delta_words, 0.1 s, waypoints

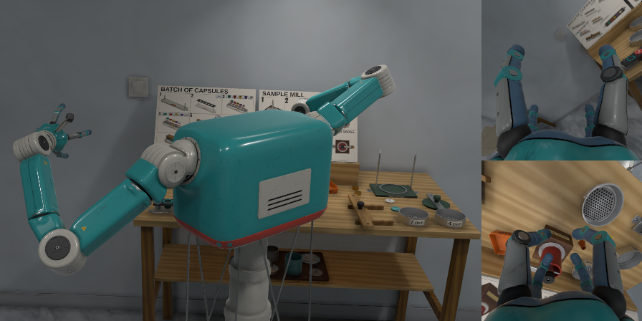R 238 679 1962, -1 100 -1, -95 0 32, 47, tips 0 -30 123, 30 0 123, 0 30 123, -30 0 123. L -495 459 1551, 7 7 99, 100 -2 -7, 126, tips 0 73 123, 73 0 123, 0 -73 123, -73 0 123. Base. Camera 844, 1 32 95, 100 -4 0

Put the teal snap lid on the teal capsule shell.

R right 1 close 1t500500500i500500500m500500500r500500500 L away 1 cw 1 B503502436
